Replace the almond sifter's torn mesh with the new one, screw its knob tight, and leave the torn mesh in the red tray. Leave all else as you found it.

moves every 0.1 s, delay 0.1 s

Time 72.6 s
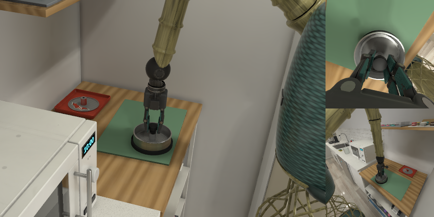C529 R508691568501600501599499484032e537516568

R500503498499548501500
R500503498500531501500
R500503499500511500500
hold
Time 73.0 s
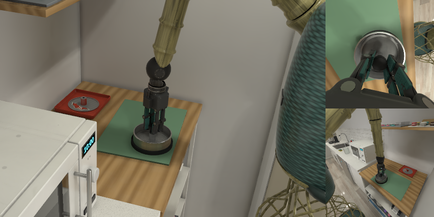C529 R508691568500600500570500429032e537516569

hold
R500503499500500500529
R500503498500497500500e499502504
R500502499500481500500e501502511
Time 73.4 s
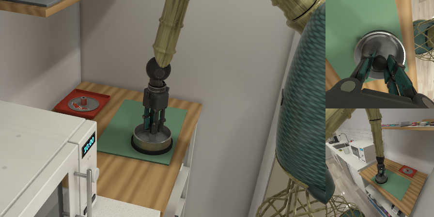C529 R508691568500600500569500427037e537516569

R500499500500464501500
R501499500500455501500
R500500500501450500500
R500500500501448500500
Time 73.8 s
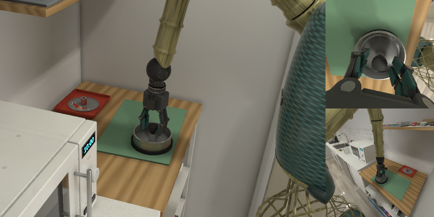C529 R508692568500600500594500467061e537517575

R500500500500447500500
R500500500500446500500
R500500501500446500500
R500499500500447500500
